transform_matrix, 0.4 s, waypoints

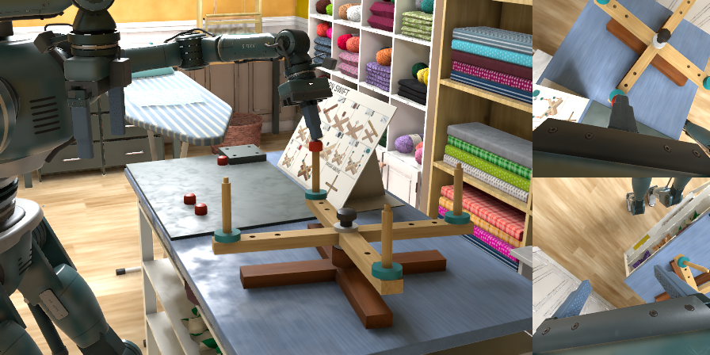R 350 -326 360, 0 0 -100, 0 100 0, 110. L 603 241 224, 31 -34 -89, -71 -71 3, 0. Base. Camera 744 -1241 634, -16 93 -33, 99 17 0
right matrix: -1.000 0.000 0.004 0.350 0.000 1.000 0.002 -0.326 -0.004 0.002 -1.000 0.360; gripper: 0.110
left matrix: 0.636 -0.707 0.308 0.603 -0.619 -0.707 -0.342 0.241 0.460 0.027 -0.888 0.224; gripper: 0.000
base: 0.000 0.000 0.000

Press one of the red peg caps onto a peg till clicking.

right matrix: -1.000 0.000 0.000 0.353 0.000 1.000 0.001 -0.326 0.000 0.001 -1.000 0.360
left matrix: 0.662 -0.705 0.252 0.610 -0.652 -0.709 -0.270 0.232 0.369 0.014 -0.929 0.234
